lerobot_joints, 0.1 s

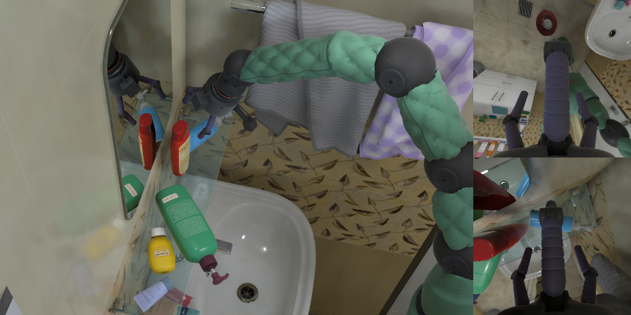R joints 69 10 9 89 -15 29 -26, 232 -788 122, 12 -39 -91, -58 -78 25, 93. L joints -37 35 -2 81 -16 78 43, 488 -89 278, 0 0 -100, 0 -100 0, 102. Torso joints 470. Camera 747 9 1217, -38 -47 -80, -83 55 7
{"right_j1.pos": 69.1, "right_j2.pos": 10.3, "right_j3.pos": 9.2, "right_j4.pos": 88.7, "right_j5.pos": -14.8, "right_j6.pos": 29.4, "right_j7.pos": -26.0, "right_grip.pos": 91, "left_j1.pos": -37.4, "left_j2.pos": 35.3, "left_j3.pos": -1.8, "left_j4.pos": 81.5, "left_j5.pos": -16.1, "left_j6.pos": 77.9, "left_j7.pos": 42.7, "left_grip.pos": 100, "t1.pos": 470.3}

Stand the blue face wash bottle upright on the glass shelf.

{"right_j1.pos": 69.7, "right_j2.pos": 16.8, "right_j3.pos": 7.2, "right_j4.pos": 81.6, "right_j5.pos": -12.8, "right_j6.pos": 40.2, "right_j7.pos": -21.8, "right_grip.pos": 91, "left_j1.pos": -37.5, "left_j2.pos": 35.3, "left_j3.pos": -1.8, "left_j4.pos": 81.5, "left_j5.pos": -16.2, "left_j6.pos": 78.0, "left_j7.pos": 42.7, "left_grip.pos": 100, "t1.pos": 470.3}
